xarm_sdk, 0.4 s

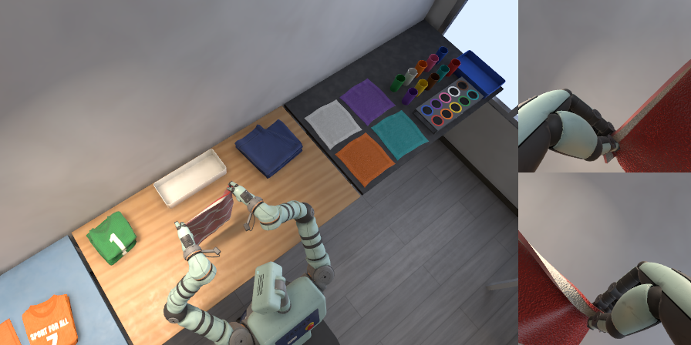R 593 -48 1346, 71 11 -70, 69 11 71, 2, tips 11 29 105, 18 41 105, 4 45 107. L 577 180 1347, 72 -3 -70, -70 3 -72, 0, tips 12 -34 104, 18 -40 105, 4 -41 105. Base. Camera 169 210 2662, 29 -27 -92, -58 -81 5
right.set_servo_cartesian([592.8, -48.0, 1346.1, 134.4, 0.1, 98.9])
right.set_gripper_position(19)
right.move_thumb(10.9, 28.8, 104.9)
right.move_index(18.2, 41.4, 105.3)
right.move_middle(3.7, 44.9, 107.4)
left.set_servo_cartesian([577.4, 180.0, 1346.6, -134.3, -0.1, -92.7])
left.set_gripper_position(0)
left.move_thumb(11.9, -34.2, 104.4)
left.move_index(17.9, -39.8, 104.6)
left.move_middle(4.2, -41.2, 105.1)
base.move(0.0, 0.0, 0.0)

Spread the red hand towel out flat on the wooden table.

right.set_servo_cartesian([592.7, -49.8, 1346.2, 134.3, 0.0, 99.0])
right.set_gripper_position(0)
right.move_thumb(17.7, 68.0, 82.6)
right.move_index(14.4, 15.7, 90.1)
right.move_middle(4.4, 27.9, 97.1)
left.set_servo_cartesian([577.4, 178.3, 1347.0, -134.3, -0.1, -92.4])
left.move_thumb(17.8, -69.9, 82.4)
left.move_index(14.8, -17.0, 90.5)
left.move_middle(4.5, -29.4, 98.0)
base.move(-0.2, 68.0, 0.8)
